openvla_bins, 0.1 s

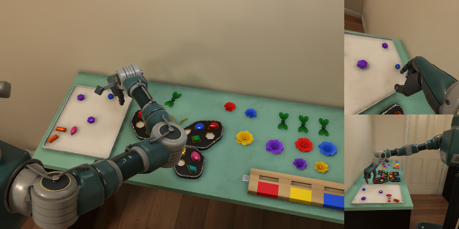R -198 -62 1554, 3 63 78, -51 -66 55, 21, tips 15 21 125, 15 72 125, 7 43 74, -10 40 66, -22 39 60. Base. Camera 1967, -4 -65 -76

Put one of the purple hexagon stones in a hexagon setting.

110 124 132 129 126 125 55 128 128 128 128 128 128 128 128 128 128 128 128 128 128 128 128 128 128
